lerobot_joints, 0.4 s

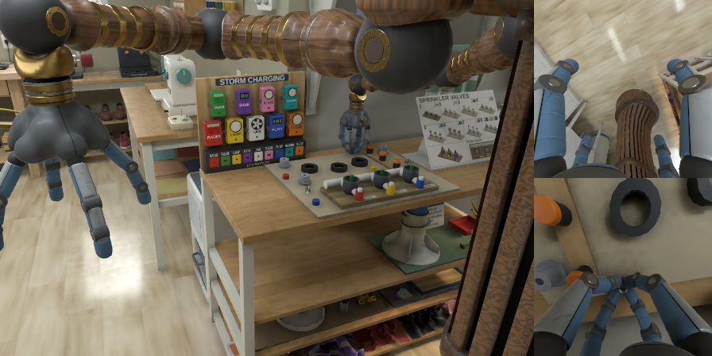R joints 51 70 -88 46 74 -77 -18, 773 -616 31, 0 0 -100, 97 24 0, 15, tips 0 -17 178, 16 0 179, 0 17 179, -17 0 179. L joints -5 88 84 123 -92 -96 61, 376 624 327, -1 0 -100, 100 -1 -1, 195, tips 0 110 179, 110 0 179, 0 -110 179, -110 0 179. Torso joints 377. Camera -231 768 639, 68 -60 -41, -66 -75 0
{"right_j1.pos": 51.5, "right_j2.pos": 69.6, "right_j3.pos": -88.1, "right_j4.pos": 45.6, "right_j5.pos": 73.8, "right_j6.pos": -77.2, "right_j7.pos": -18.0, "right_grip.pos": 7, "right_thumb_x.pos": 0.0, "right_thumb_y.pos": -16.9, "right_thumb_z.pos": 178.4, "right_index_x.pos": 16.1, "right_index_y.pos": -0.3, "right_index_z.pos": 179.2, "right_middle_x.pos": -0.2, "right_middle_y.pos": 17.4, "right_middle_z.pos": 178.8, "right_ring_x.pos": -16.6, "right_ring_y.pos": 0.1, "right_ring_z.pos": 179.3, "left_j1.pos": -4.9, "left_j2.pos": 88.2, "left_j3.pos": 83.9, "left_j4.pos": 123.2, "left_j5.pos": -91.9, "left_j6.pos": -96.1, "left_j7.pos": 60.9, "left_grip.pos": 100, "left_thumb_x.pos": 0.0, "left_thumb_y.pos": 109.7, "left_thumb_z.pos": 178.9, "left_index_x.pos": 109.8, "left_index_y.pos": 0.0, "left_index_z.pos": 178.8, "left_middle_x.pos": 0.0, "left_middle_y.pos": -109.8, "left_middle_z.pos": 178.8, "left_ring_x.pos": -109.8, "left_ring_y.pos": 0.0, "left_ring_z.pos": 178.8, "t1.pos": 377.1}

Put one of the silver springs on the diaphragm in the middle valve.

{"right_j1.pos": 54.4, "right_j2.pos": 70.2, "right_j3.pos": -88.3, "right_j4.pos": 51.7, "right_j5.pos": 73.1, "right_j6.pos": -79.1, "right_j7.pos": -14.9, "right_grip.pos": 0, "right_thumb_x.pos": 0.0, "right_thumb_y.pos": -10.0, "right_thumb_z.pos": 174.6, "right_index_x.pos": 3.4, "right_index_y.pos": -0.2, "right_index_z.pos": 172.5, "right_middle_x.pos": -0.2, "right_middle_y.pos": 6.9, "right_middle_z.pos": 172.6, "right_ring_x.pos": -3.8, "right_ring_y.pos": 0.2, "right_ring_z.pos": 172.5, "left_j1.pos": -4.8, "left_j2.pos": 88.2, "left_j3.pos": 83.8, "left_j4.pos": 123.3, "left_j5.pos": -91.9, "left_j6.pos": -96.1, "left_j7.pos": 60.8, "left_grip.pos": 100, "left_thumb_x.pos": 0.0, "left_thumb_y.pos": 109.7, "left_thumb_z.pos": 178.9, "left_index_x.pos": 109.8, "left_index_y.pos": 0.0, "left_index_z.pos": 178.8, "left_middle_x.pos": 0.0, "left_middle_y.pos": -109.8, "left_middle_z.pos": 178.8, "left_ring_x.pos": -109.8, "left_ring_y.pos": 0.0, "left_ring_z.pos": 178.8, "t1.pos": 377.2}
